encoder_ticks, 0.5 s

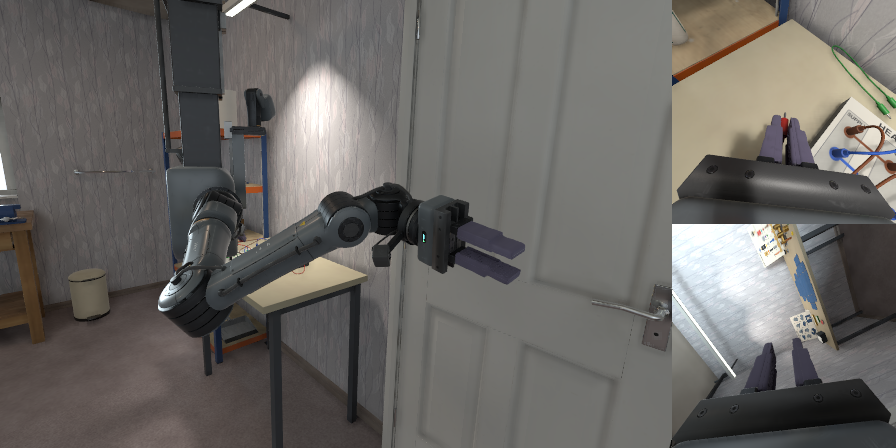R joints -29 69 62 99 -25 -70 1, 381 -847 1232, 31 -94 -16, 19 22 -96, 25. L joints 38 129 -106 117 9 -24 -52, 140 755 881, 39 60 -70, 84 -54 0, 11. Torso joints 355. Base. Camera 61 -1154 1355, 31 93 -20, 95 -31 2
1719,2837,2752,3180,1769,1252,2063,25,2486,3521,843,3375,2149,1776,1451,11,355,0,0,2048

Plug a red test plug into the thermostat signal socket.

1719,2838,2752,3179,1768,1252,2064,25,2310,3646,1223,3354,1758,2179,1643,0,354,0,0,2048
